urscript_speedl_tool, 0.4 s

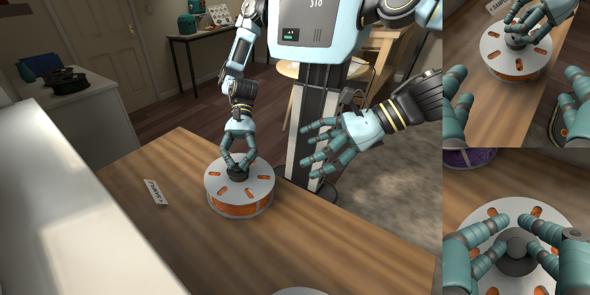R 8 368 404, -17 61 -77, -98 0 21, 7, tips 19 -14 129, 19 9 127, -19 19 130, -19 -19 130. L 173 298 359, -75 62 24, 30 0 96, 104, tips 18 60 131, 19 -60 131, -19 -60 131, -19 60 131. Camera 478, -6 60 80, 100 9 0

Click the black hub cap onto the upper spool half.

speedl(in_tool([0.000, 0.005, 0.002, 0.00, 0.00, 0.00]), a=5) # right
rq_move(238) # right
set_thumb([0.000, 0.000, 0.000]) # right
set_index([0.000, 0.000, 0.000]) # right
set_middle([0.000, 0.000, 0.000]) # right
set_ring([0.000, 0.000, 0.000]) # right
speedl(in_tool([0.000, 0.000, 0.000, 0.00, 0.00, 0.00]), a=5) # left
rq_move(17) # left
set_thumb([0.000, 0.000, 0.000]) # left
set_index([0.000, 0.000, 0.000]) # left
set_middle([0.000, 0.000, 0.000]) # left
set_ring([0.000, 0.000, 0.000]) # left
